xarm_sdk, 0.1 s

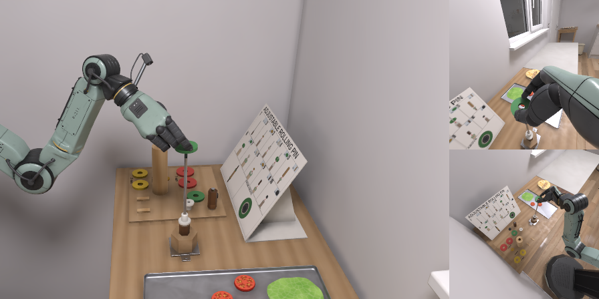R 659 -380 1137, 66 -10 -74, -15 -99 0, 20, tips 19 28 149, 21 81 150, 8 53 79, -13 51 70. Camera 192 -1276 1643, 49 74 -46, 85 -52 6
arm.set_servo_cartesian([659.0, -380.4, 1137.2, 179.9, -42.2, -8.7])
arm.set_gripper_position(146)
arm.move_thumb(19.4, 28.4, 148.7)
arm.move_index(20.5, 81.5, 150.5)
arm.move_middle(7.7, 53.1, 78.7)
arm.move_ring(-13.4, 50.5, 70.1)

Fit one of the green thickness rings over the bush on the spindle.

arm.set_servo_cartesian([658.7, -380.9, 1132.6, 179.9, -42.3, -8.7])
arm.set_gripper_position(38)
arm.move_thumb(19.9, 34.7, 147.8)
arm.move_index(21.2, 75.5, 149.4)
arm.move_middle(7.5, 53.1, 78.9)
arm.move_ring(-13.4, 50.0, 70.8)
